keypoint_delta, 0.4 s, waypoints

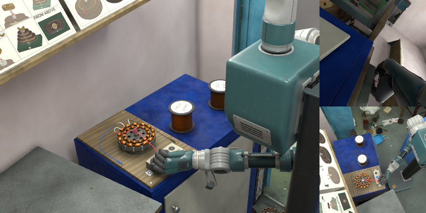R -67 924 1067, -73 7 69, -69 -9 -72, 0, tips 18 39 106, 19 52 109, 7 45 63, -10 43 56, -22 42 51. Base. Camera 969, -3 56 83, 100 5 0

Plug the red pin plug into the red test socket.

R500507501505501503498501497t504518488i504483486m500500500r500499500l501500501 B500500500
